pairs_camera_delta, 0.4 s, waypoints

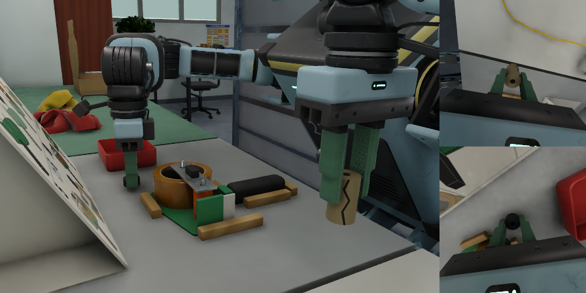R -167 60 695, -1 96 28, -21 -28 94, 29. L 129 41 376, -2 96 29, -88 12 -45, 29. Base. Camera 279, 1 -96 -29

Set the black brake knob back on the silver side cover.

R: position x=+0 y=-38 z=-11 rotation rx=+0.0 ry=-2.8 rz=-0.9 grip=-28 | L: position x=+0 y=+0 z=+0 grip=-29 | base forward=+0 left=+0 turn_left=+0.0
